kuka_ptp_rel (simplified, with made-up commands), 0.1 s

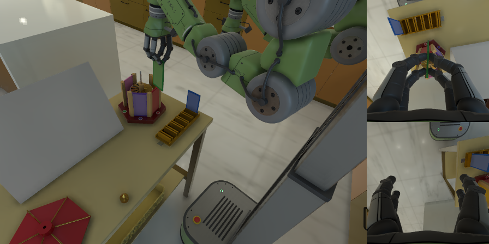R joints 10 -35 93 57 115 154 15, 434 -259 1064, 0 0 -100, 0 100 0, 126, tips 18 -74 147, 18 74 147, -18 74 147, -18 -74 147. L joints -11 -11 91 37 73 -162 -12, 500 119 1111, -1 0 -100, 8 100 0, 0, tips 18 7 146, 18 -7 146, -18 -8 146, -18 6 146. Torso joints 830. Base. Camera -18 605 1480, 43 -58 -69, -74 -67 10

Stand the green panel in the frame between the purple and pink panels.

R: PTP_REL {A1 0.01, A2 -0.02, A3 -0.03, A4 0.06, A5 0.00, A6 0.00, A7 -0.01}
L: PTP_REL {A1 1.84, A2 5.64, A3 -3.15, A4 -2.47, A5 0.05, A6 -0.32, A7 -2.65}
